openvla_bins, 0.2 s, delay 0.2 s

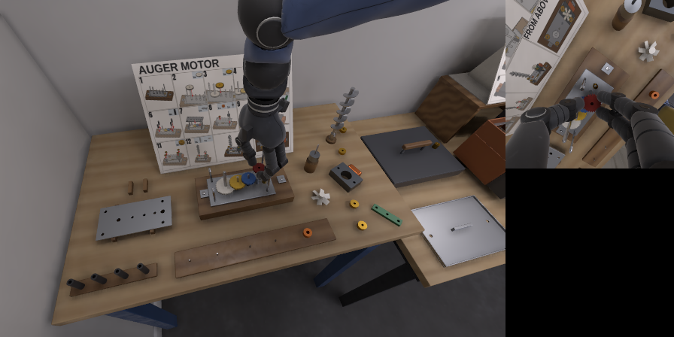R 14 -10 597, -3 61 80, 71 57 -41, 20, tips 0 -20 176, 15 21 178, -15 22 178. Base. Camera 588, 4 -60 -80

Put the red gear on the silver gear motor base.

128 128 129 128 128 128 8 128 128 128 128 128 128 128 128 128 128 128 128
